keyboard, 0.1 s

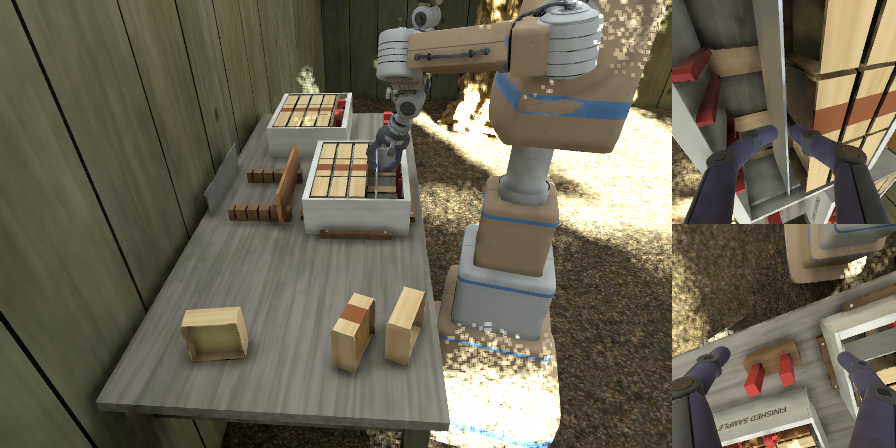R 257 492 1392, 0 100 0, -47 0 -88, 111, tips 0 -64 146, 0 64 146. L 103 608 1131, -30 91 28, -94 -33 9, 11, tips 0 14 146, 0 -13 146. Base. Camera 728, -2 58 81, 100 4 0

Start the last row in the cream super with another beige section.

R> x1 L> d1 r8 w1 l3
